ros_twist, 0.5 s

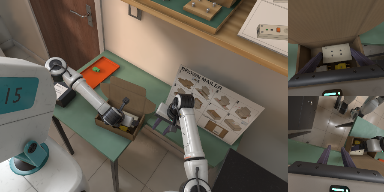R 513 -194 136, -5 20 -98, -22 95 21, 44. L 509 7 30, 52 13 -85, 24 -97 0, 122. Base. Camera 68 -341 955, 53 31 -79, 60 -80 9

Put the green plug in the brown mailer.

right_twist: {linear: {x: 0.000, y: 0.000, z: 0.000}, angular: {x: 0.00, y: 0.00, z: 0.00}}
right_gripper: {position: 0.044}
left_twist: {linear: {x: -0.033, y: 0.042, z: 0.159}, angular: {x: 0.00, y: -0.01, z: 0.07}}
left_gripper: {position: 0.082}
cmd_vel: {linear: {x: 0.000, y: 0.000}, angular: {z: 0.000}}
